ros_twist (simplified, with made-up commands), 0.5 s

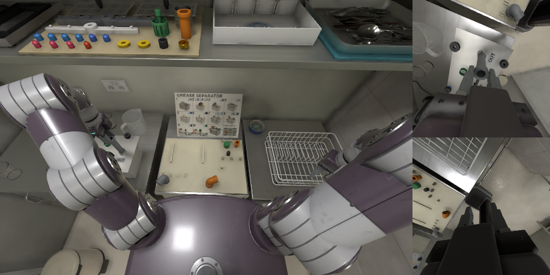R 218 -396 357, 0 0 -100, -70 -71 0, 42. L 398 448 300, 0 -1 -100, -99 -16 0, 33. Base. Camera 12 3 904, 55 2 -83, 3 -100 0

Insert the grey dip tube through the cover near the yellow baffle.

right_twist: {linear: {x: -0.001, y: -0.001, z: 0.000}, angular: {x: 0.00, y: 0.00, z: 0.00}}
right_gripper: {position: 0.042}
left_twist: {linear: {x: 0.000, y: 0.001, z: -0.131}, angular: {x: 0.00, y: 0.00, z: 0.00}}
left_gripper: {position: 0.023}
cmd_vel: {linear: {x: 0.000, y: 0.000}, angular: {z: 0.000}}
